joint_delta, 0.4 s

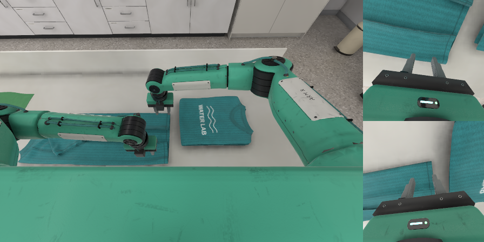R joints 74 4 -100 83 75 -77 82, 528 92 867, 0 0 -100, 0 -100 0, 47. L joints 57 45 -96 134 53 -87 92, 325 150 869, 0 1 -100, 0 -100 -1, 44. Torso joints 718. Base. Head 0 60. Camera 122 1 1491, 50 0 -87, 0 -100 0

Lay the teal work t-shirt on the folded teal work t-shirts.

R500472500474504500501500 B500481500 E500499
